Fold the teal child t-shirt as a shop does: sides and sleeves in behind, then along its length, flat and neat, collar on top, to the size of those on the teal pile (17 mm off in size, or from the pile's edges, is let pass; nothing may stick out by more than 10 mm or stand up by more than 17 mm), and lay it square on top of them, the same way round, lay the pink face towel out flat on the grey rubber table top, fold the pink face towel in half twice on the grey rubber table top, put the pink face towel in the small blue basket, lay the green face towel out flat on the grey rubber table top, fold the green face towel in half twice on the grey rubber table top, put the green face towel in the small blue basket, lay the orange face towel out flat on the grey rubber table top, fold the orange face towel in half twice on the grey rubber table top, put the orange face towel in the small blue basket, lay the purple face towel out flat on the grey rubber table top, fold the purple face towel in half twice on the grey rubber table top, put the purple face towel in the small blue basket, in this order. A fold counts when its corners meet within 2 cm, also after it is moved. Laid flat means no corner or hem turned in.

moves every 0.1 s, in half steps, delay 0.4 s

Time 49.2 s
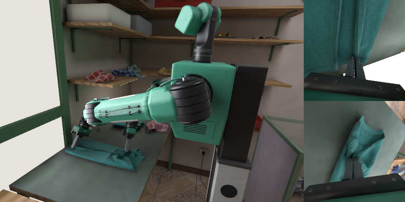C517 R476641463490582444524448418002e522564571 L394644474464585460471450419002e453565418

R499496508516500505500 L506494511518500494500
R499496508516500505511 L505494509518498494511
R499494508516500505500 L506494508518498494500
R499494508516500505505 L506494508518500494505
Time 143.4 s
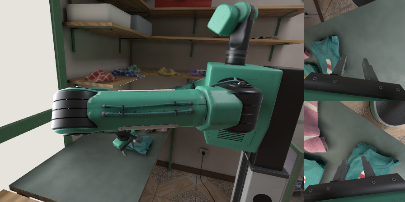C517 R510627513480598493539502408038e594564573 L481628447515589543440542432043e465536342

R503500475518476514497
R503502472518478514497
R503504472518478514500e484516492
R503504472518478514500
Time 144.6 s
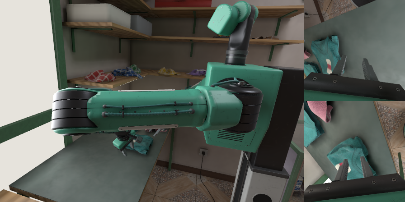C517 R512628498452586517571550450032e586575568 L481628447515589543440542432043e465536342

R510512480514490522500
R511516481511496527500
R511520484511498530497
R512524486510500533500e512532480
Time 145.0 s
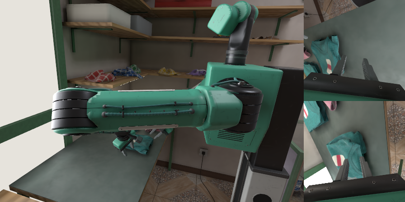C517 R513630492438577519572564473029e585579566 L481628447515589543440542432043e465536342

R513526485509500531500
R511522489507500525500
R509514493505500516500
R505506494503500508500
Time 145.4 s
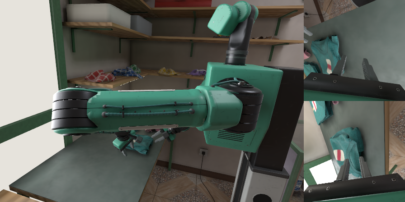C517 R515634488424561522559579483026e589587562 L481628447515589543440542432043e465536342

hold
R502498499
hold
hold
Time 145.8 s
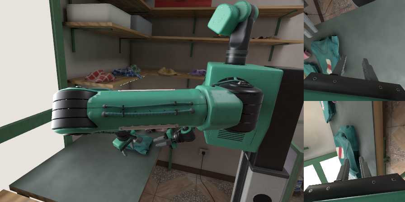C517 R517639486414545525543589487026e591592559 L481628447515589543440542432043e465536342

R495500496500500503500
R488504494501500504500
R481506495501500504500
R476504496502500506500
R474502500
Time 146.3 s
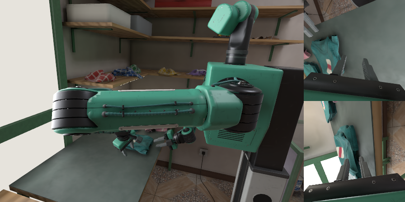C517 R517639486414544525542590487026e591593558 L481628447515589543440542432043e465536342

R474502505
R475500507
R475500507
R479500506
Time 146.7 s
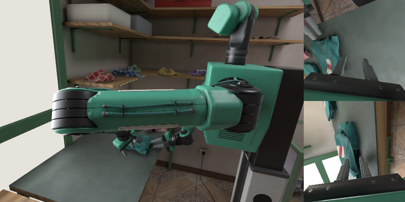C517 R513640485412541526539591488026e589595557 L481628447515589543440542432043e465536342

R487498503
R494498499
R499498498
hold
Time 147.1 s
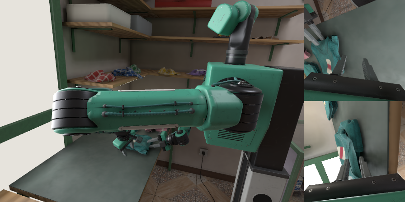C517 R507641487412540526539592489026e587594557 L481628447515589543440542432043e465536342

hold
R502498499500500500474
hold
hold
hold
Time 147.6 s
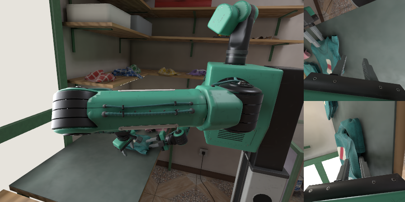C517 R505641487412540526539591488026e586594557 L481628447515589543440542432043e465536342

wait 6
R500486500499500498500
R498470501499500496500e489484511
R494456502498500491500
R490448503497500490500
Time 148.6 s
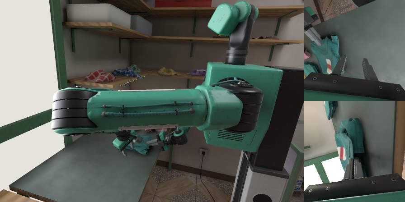C517 R505641487412541526539591488003e586594557 L481628447515589543440542432043e465536342

R486444505497500490500
R484444505498500491500
R481446505498500491500
R476446506497500490500e470472511
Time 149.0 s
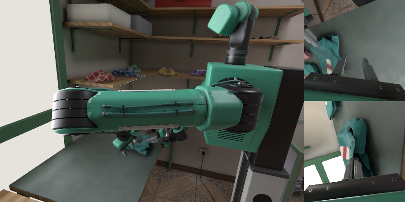C517 R504636487414544525542590487003e584591558 L481628447515589543440542432043e465536342

R475448507497500490500e467470510
R471452508497502490500e469472509
R466456509497502490500e469474506
R462456509497500492500e469472506
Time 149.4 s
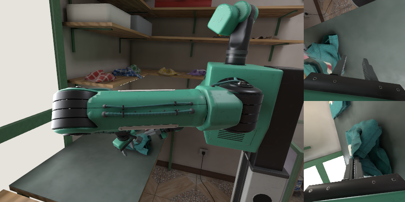C517 R501624489417551524549586486003e581586561 L481628447515589543440542432043e465536342

R459458512497500492500
R457462513498500491500
R454470513498500491500
R451476512497500492500
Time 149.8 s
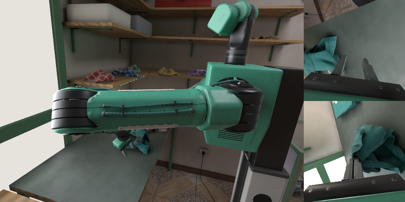C517 R494614491422558523556581484003e574580563 L481628447515589543440542432043e465536342

R451482512498500494500
R450486514498500494500
R448488515498500494500
R448490515498500494500
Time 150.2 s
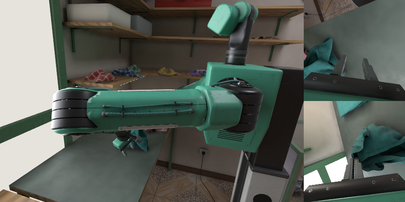C517 R484606494426563522561577482003e568575564 L481628447515589543440542432043e465536342

R459494512499500496500
R471496508
R487496503500500500500
hold
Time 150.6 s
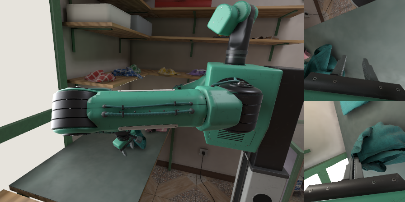C517 R472603497429567521565574481003e563572563 L481628447515589543440542432043e465536342

hold
hold
hold
hold
